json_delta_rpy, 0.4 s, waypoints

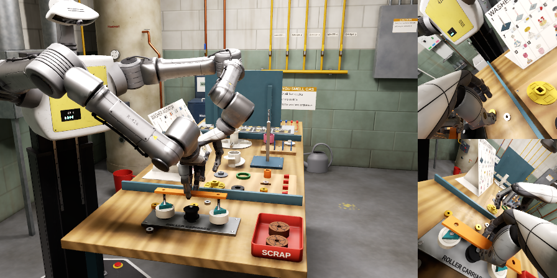R 594 100 885, 0 0 -100, -53 85 0, 23, tips 15 30 134, 26 69 135, 7 70 135, -11 47 60. L 529 232 913, 0 0 -100, 84 54 0, 34, tips 14 -25 134, 26 -76 135, 7 -76 135, -11 -44 71. Base. Camera 1366 -557 1324, -70 67 -26, 69 72 -1

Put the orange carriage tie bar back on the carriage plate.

{"right": {"position": {"x": 0.7, "y": 0.0, "z": -3.2}, "grip": 0.08, "thumb": {"thumb_x": 2.0, "thumb_y": 20.0, "thumb_z": -6.0}, "index": {"index_x": -1.7, "index_y": -10.1, "index_z": -3.0}, "middle": {"middle_x": -0.8, "middle_y": -8.7, "middle_z": -3.0}, "ring": {"ring_x": 0.0, "ring_y": -0.7, "ring_z": 0.3}}, "left": {"position": {"x": 0.0, "y": -0.1, "z": 0.0}, "thumb": {"thumb_x": -0.5, "thumb_y": 0.1, "thumb_z": 0.1}, "middle": {"middle_x": 0.0, "middle_y": 0.1, "middle_z": 0.0}, "ring": {"ring_x": 0.0, "ring_y": 0.0, "ring_z": 0.1}}, "base": {"forward": 0.0, "left": 0.1, "turn_left": 0.0}}
